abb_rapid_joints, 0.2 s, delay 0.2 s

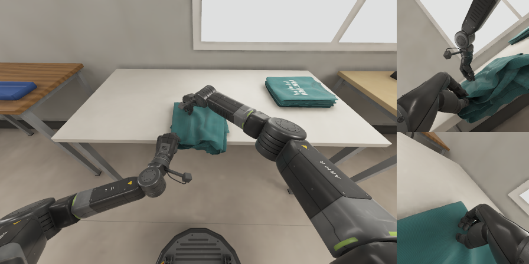R joints 81 2 -79 44 61 -39 16, 713 55 826, 17 11 -98, 84 51 20, 13, tips 15 32 125, 21 60 126, 4 61 125, -13 61 122, -27 63 109. L joints 39 41 -70 123 -35 -65 82, 502 93 830, 70 -11 -70, -69 11 -71, 0, tips 15 -38 125, 21 -51 126, 5 -50 126, -12 -47 121, -28 -49 109. Torso joints 225. Base. Head 0 42. Camera 128 1 1309, 67 0 -75, 0 -100 0
T_ROB_R: MoveAbsJ [81.4,2.2,-79.1,44.2,60.8,-38.6,15.6], vmax, fine, tool0;
T_ROB_R: g_MoveTo 12.9;
T_ROB_R: Set_thumb [15.0,32.5,125.2];
T_ROB_R: Set_index [21.1,60.1,125.7];
T_ROB_R: Set_middle [4.0,60.6,125.3];
T_ROB_R: Set_ring [-12.6,61.1,121.6];
T_ROB_R: Set_little [-27.2,63.2,109.1];
T_ROB_L: MoveAbsJ [39.4,41.0,-69.8,122.9,-34.8,-64.6,81.8], vmax, fine, tool0;
T_ROB_L: g_MoveTo 0.0;
T_ROB_L: Set_thumb [14.8,-38.1,125.2];
T_ROB_L: Set_index [21.4,-51.2,125.9];
T_ROB_L: Set_middle [5.5,-50.2,126.4];
T_ROB_L: Set_ring [-12.4,-47.3,121.2];
T_ROB_L: Set_little [-27.6,-49.1,109.4];
Set_torso [224.6];
Set_base [0.0,0.0,0.0];
Set_head [-0.1,42.1];

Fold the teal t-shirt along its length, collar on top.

T_ROB_R: MoveAbsJ [81.4,1.7,-79.0,42.9,61.1,-38.2,14.8], vmax, fine, tool0;
T_ROB_R: g_MoveTo 12.7;
T_ROB_R: Set_thumb [13.8,33.4,124.2];
T_ROB_R: Set_index [20.1,61.1,124.7];
T_ROB_R: Set_middle [4.3,60.3,125.4];
T_ROB_R: Set_ring [-12.6,61.7,121.6];
T_ROB_R: Set_little [-27.1,63.2,109.2];
T_ROB_L: MoveAbsJ [39.6,40.9,-69.7,122.7,-34.5,-64.5,81.7], vmax, fine, tool0;
T_ROB_L: Set_thumb [19.5,-74.9,106.6];
T_ROB_L: Set_index [18.8,-29.6,116.1];
T_ROB_L: Set_middle [5.1,-39.2,120.5];
T_ROB_L: Set_ring [-12.4,-47.2,121.2];
T_ROB_L: Set_little [-27.5,-49.0,109.4];
Set_base [0.2,0.0,0.0];
